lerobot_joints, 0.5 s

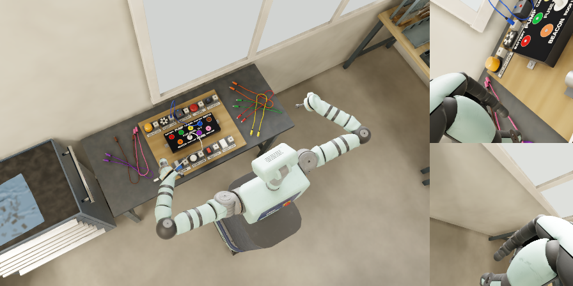R joints 117 121 -108 130 -149 103 -145, 358 -500 1062, -17 -19 -97, 77 -64 0, 11, tips 13 23 104, 13 56 105, 5 37 63. L joints 63 112 -73 129 73 -43 51, 419 407 968, 4 17 -98, -98 20 0, 10, tips 13 -23 104, 13 -56 105, 6 -37 62. Torso joints 245. Base. Camera -64 488 2694, 26 -22 -94, -47 -88 7
{"right_j1.pos": 117.4, "right_j2.pos": 120.9, "right_j3.pos": -108.4, "right_j4.pos": 129.8, "right_j5.pos": -149.4, "right_j6.pos": 103.4, "right_j7.pos": -145.4, "right_grip.pos": 13, "right_thumb_x.pos": 12.8, "right_thumb_y.pos": 22.9, "right_thumb_z.pos": 104.2, "right_index_x.pos": 12.6, "right_index_y.pos": 55.5, "right_index_z.pos": 105.4, "right_middle_x.pos": 5.2, "right_middle_y.pos": 36.7, "right_middle_z.pos": 62.8, "left_j1.pos": 62.8, "left_j2.pos": 112.1, "left_j3.pos": -73.2, "left_j4.pos": 128.6, "left_j5.pos": 72.7, "left_j6.pos": -43.0, "left_j7.pos": 51.1, "left_grip.pos": 13, "left_thumb_x.pos": 12.6, "left_thumb_y.pos": -23.5, "left_thumb_z.pos": 104.2, "left_index_x.pos": 12.8, "left_index_y.pos": -55.7, "left_index_z.pos": 104.9, "left_middle_x.pos": 5.6, "left_middle_y.pos": -36.8, "left_middle_z.pos": 61.9, "t1.pos": 244.7, "forward.pos": 0.0, "left.pos": 0.0, "turn_left.pos": 0.0}

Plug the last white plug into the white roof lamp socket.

{"right_j1.pos": 117.4, "right_j2.pos": 121.0, "right_j3.pos": -108.4, "right_j4.pos": 129.8, "right_j5.pos": -149.4, "right_j6.pos": 103.4, "right_j7.pos": -145.4, "right_grip.pos": 13, "right_thumb_x.pos": 12.7, "right_thumb_y.pos": 22.5, "right_thumb_z.pos": 104.2, "right_index_x.pos": 12.9, "right_index_y.pos": 55.8, "right_index_z.pos": 105.8, "right_middle_x.pos": 5.1, "right_middle_y.pos": 36.7, "right_middle_z.pos": 63.1, "left_j1.pos": 52.7, "left_j2.pos": 101.9, "left_j3.pos": -78.2, "left_j4.pos": 129.0, "left_j5.pos": 39.8, "left_j6.pos": -66.2, "left_j7.pos": 80.9, "left_grip.pos": 13, "left_thumb_x.pos": 12.5, "left_thumb_y.pos": -23.5, "left_thumb_z.pos": 104.2, "left_index_x.pos": 12.7, "left_index_y.pos": -55.5, "left_index_z.pos": 104.8, "left_middle_x.pos": 5.5, "left_middle_y.pos": -37.1, "left_middle_z.pos": 61.8, "t1.pos": 244.6, "forward.pos": -0.1, "left.pos": 0.0, "turn_left.pos": 0.0}
